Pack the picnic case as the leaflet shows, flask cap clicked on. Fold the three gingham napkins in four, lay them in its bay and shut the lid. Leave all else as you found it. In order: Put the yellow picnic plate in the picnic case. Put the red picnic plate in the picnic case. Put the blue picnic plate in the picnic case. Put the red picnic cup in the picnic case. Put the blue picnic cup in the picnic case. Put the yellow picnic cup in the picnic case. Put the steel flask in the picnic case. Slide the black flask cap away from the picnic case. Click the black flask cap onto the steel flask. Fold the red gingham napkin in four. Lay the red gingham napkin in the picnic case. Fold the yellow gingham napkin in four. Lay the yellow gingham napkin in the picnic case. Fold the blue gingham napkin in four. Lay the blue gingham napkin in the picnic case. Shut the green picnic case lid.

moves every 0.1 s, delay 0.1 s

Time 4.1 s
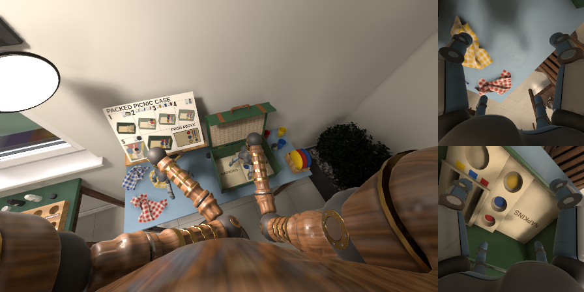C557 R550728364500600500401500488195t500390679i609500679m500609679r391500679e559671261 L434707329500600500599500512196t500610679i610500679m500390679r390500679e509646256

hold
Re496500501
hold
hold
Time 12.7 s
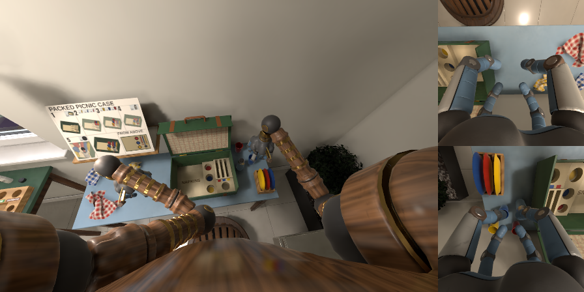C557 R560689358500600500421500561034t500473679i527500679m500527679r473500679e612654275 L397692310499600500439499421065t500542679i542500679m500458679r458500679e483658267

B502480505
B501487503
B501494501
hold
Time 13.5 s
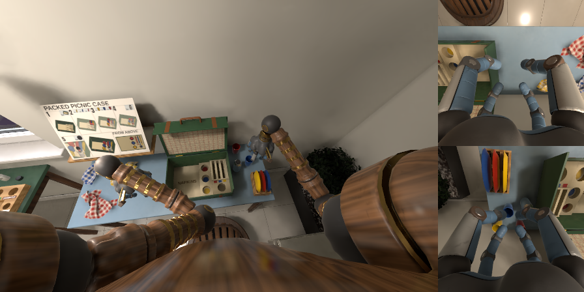C557 R561689358500600500421500561034t500473679i527500679m500527679r473500679e616654276 L398692310500600500439500421065t500542679i542500679m500458679r458500679e486658267

R502506493501500500500t500501500e510496494
R503513485503501500500t500505498i494500498m500494498r506500498e523490485
R506520477505501501500t500502500i498500500m500498500r502500500e537480478
R508526471505501501500t500504499i495500498m500495498r505500498e547470476
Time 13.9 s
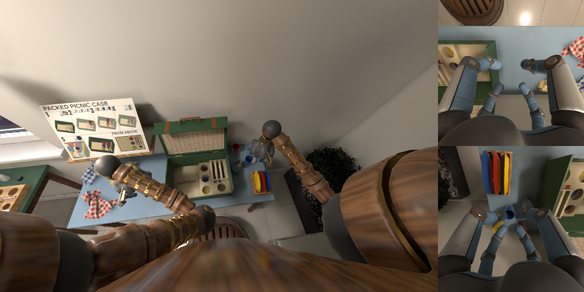C557 R562693354500600504422498562029t500476678i524500678m500525678r476500678e620652272 L398692310500600500439500421065t500542679i542500679m500458679r458500679e485657267

R509529468505502501500t500508497i489500495m500489495r511500495e549463480
R509530469505502501500t500499501i501500501m500501501r499500501e546459485
R508530469505502502500e541458491
R508528470505502502500e536459496
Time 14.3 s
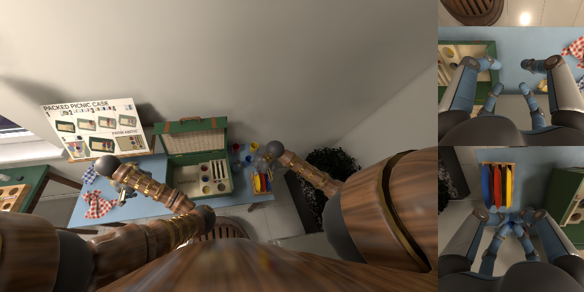C557 R565707341500599512423492564022t500479678i520500676m500520677r480500676e640637264 L398692310500600500439500421065t500542679i542500679m500458679r458500679e485658268

R507523475504501501500e526468500
R505516482503500501500e516477503
R502507491501500501500e508488503
R500501497e502496502
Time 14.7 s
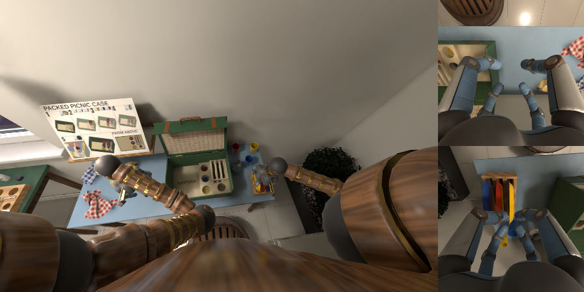C557 R568716332499598518424488564029t500475679i524500679m500524679r476500679e652622263 L398692310500600500439500421065t500542679i542500679m500458679r458500679e485658268

hold
R499499499
hold
R500501499e502496506
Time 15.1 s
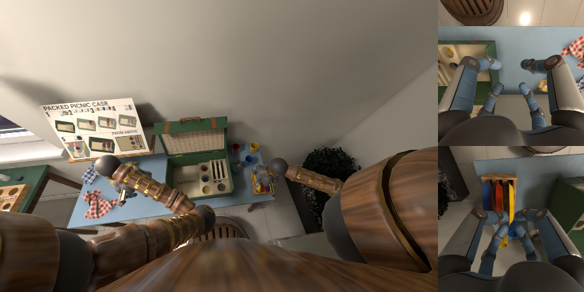C557 R568716332499598517425488564029t500475679i524500679m500524679r476500679e652622263 L398692310500600500439500421065t500542679i542500679m500458679r458500679e485658267

R500503499e503493511
R499504500e502495511
R498505500e501497509
R499505500e500497508
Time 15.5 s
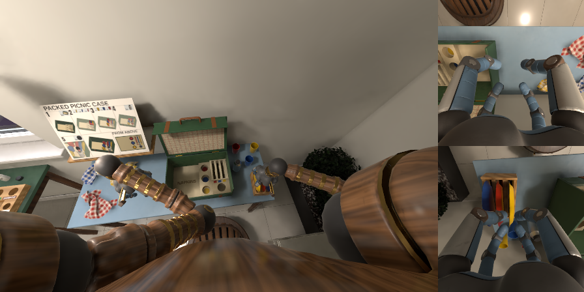C557 R568718332499598517425488564029t500475679i524500679m500524679r476500679e653619266 L398692310500600500439500421065t500542679i542500679m500458679r458500679e485657267

R499504499e500498505
R499504499500501500500e499501503
R499505500
R499505500
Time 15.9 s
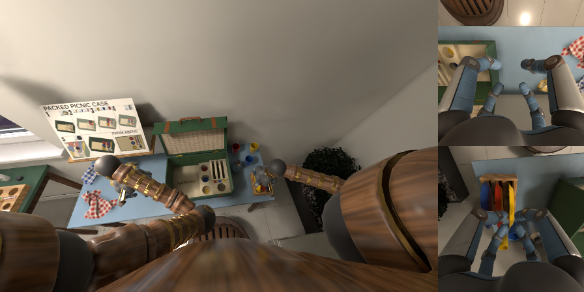C557 R568720332499599517425488565029t500475679i524500679m500524679r476500679e653619268 L398692310500600500439500421065t500542679i542500679m500458679r458500679e485658267

R499504500
R499504500
R499504500
R499505500
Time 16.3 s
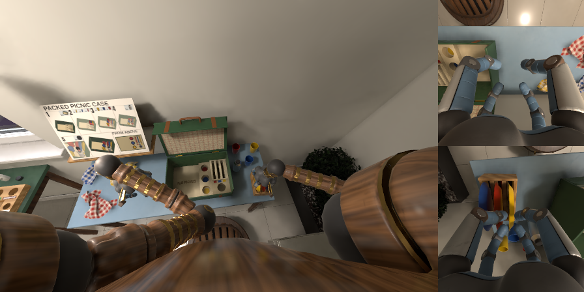C557 R568723333499599517425488565029t500475679i524500679m500524679r476500679e653620268 L398692310500600500439500421065t500542679i542500679m500458679r458500679e485658267

R499505500
R499504500
R499504500
R499505499
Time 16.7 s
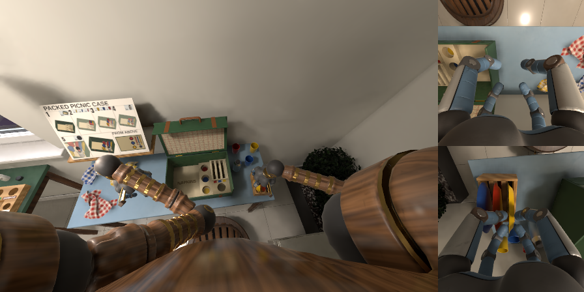C557 R568725333499599517425488565029t500475679i524500679m500524679r476500679e652621269 L398692310500600500439500421065t500542679i542500679m500458679r458500679e485658267

R499505499
R499504500500501500500
R499504500
R499505499
